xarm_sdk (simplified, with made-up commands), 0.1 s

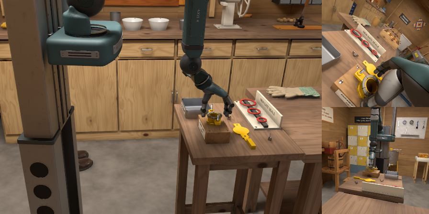R 501 116 92, 0 0 -100, 98 22 0, 73, tips 15 3 125, 21 91 125, 4 91 125. Base. Camera 309 -1074 667, -1 91 -42, 100 2 3
arm.set_servo_cartesian([501.4, 115.8, 91.6, 179.9, 0.0, 102.7])
arm.set_gripper_position(650)
arm.move_thumb(14.9, 2.7, 124.8)
arm.move_index(21.1, 91.1, 125.3)
arm.move_middle(4.5, 91.1, 125.2)
base.move(0.0, 0.0, 0.0)

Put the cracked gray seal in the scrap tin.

arm.set_servo_cartesian([501.0, 114.9, 88.7, 179.9, 0.1, 102.6])
arm.set_gripper_position(651)
arm.move_index(21.1, 91.2, 125.5)
arm.move_middle(4.5, 91.3, 125.2)
